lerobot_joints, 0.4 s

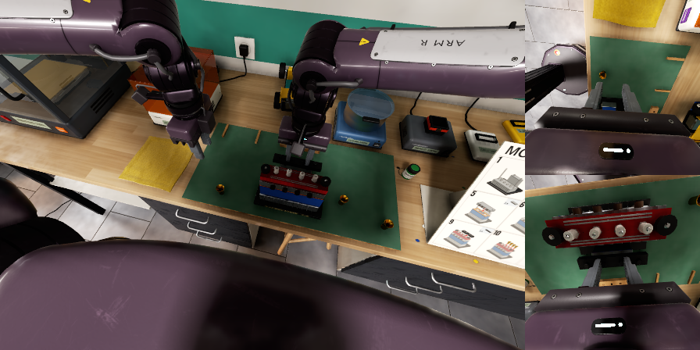R joints 108 10 -109 93 -74 17 173, 460 5 899, 0 0 -100, 1 100 0, 40. L joints 132 55 -126 124 -77 19 64, 400 240 946, 0 0 -100, 100 0 0, 35. Torso joints 664. Base. Camera 121 18 1359, 50 12 -86, 24 -97 0
{"right_j1.pos": 108.4, "right_j2.pos": 10.1, "right_j3.pos": -108.8, "right_j4.pos": 93.1, "right_j5.pos": -73.5, "right_j6.pos": 17.0, "right_j7.pos": 173.0, "right_grip.pos": 36, "left_j1.pos": 132.0, "left_j2.pos": 54.8, "left_j3.pos": -125.6, "left_j4.pos": 124.2, "left_j5.pos": -77.3, "left_j6.pos": 18.5, "left_j7.pos": 64.1, "left_grip.pos": 32, "t1.pos": 663.9, "forward.pos": 0.0, "left.pos": 0.0, "turn_left.pos": 0.0}

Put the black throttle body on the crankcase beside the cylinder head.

{"right_j1.pos": 108.1, "right_j2.pos": 10.0, "right_j3.pos": -108.9, "right_j4.pos": 93.0, "right_j5.pos": -73.4, "right_j6.pos": 16.7, "right_j7.pos": 173.0, "right_grip.pos": 27, "left_j1.pos": 132.0, "left_j2.pos": 54.8, "left_j3.pos": -125.7, "left_j4.pos": 124.2, "left_j5.pos": -77.3, "left_j6.pos": 18.5, "left_j7.pos": 64.0, "left_grip.pos": 32, "t1.pos": 663.9, "forward.pos": 0.0, "left.pos": 0.2, "turn_left.pos": 0.0}
